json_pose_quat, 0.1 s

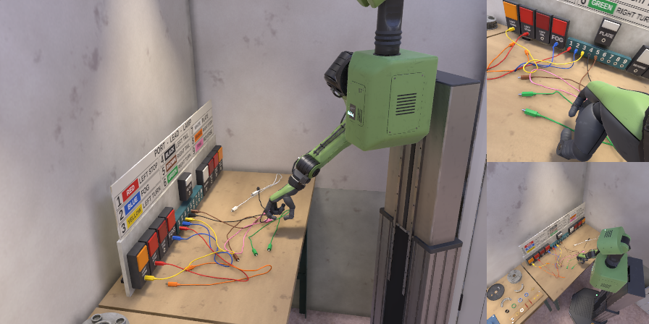R 238 -292 66, 9 30 -95, 84 -54 -9, 13, tips 17 27 107, 17 67 108, 6 43 74, -10 40 66. Base. Camera 724 1001 877, -25 -89 -39, -96 28 -4
{"arm": {"position": [0.238, -0.292, 0.066], "rotation": [0.111, -0.870, -0.468, -0.109], "gripper": 0.013, "thumb": [0.017, 0.027, 0.107], "index": [0.017, 0.067, 0.108], "middle": [0.006, 0.043, 0.074], "ring": [-0.010, 0.040, 0.066]}, "base": [0.000, 0.000, 0.000]}

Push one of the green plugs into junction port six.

{"arm": {"position": [0.277, -0.267, 0.055], "rotation": [0.079, -0.847, -0.505, -0.145], "thumb": [0.017, 0.026, 0.107], "index": [0.017, 0.066, 0.107], "ring": [-0.010, 0.040, 0.065]}}
